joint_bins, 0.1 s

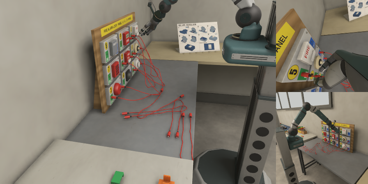R joints 17 32 105 5 100, 684 -153 1144, 72 41 -56, 3 -83 -56, 12, tips 15 28 125, 15 66 125, 7 44 74. Torso joints 796. Base. Camera 155 1236 1442, 34 -83 -45, -93 -36 -4

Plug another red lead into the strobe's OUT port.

130 119 143 123 127 31 128 128 128 128 128 128 128 128 128 128 128 128 128
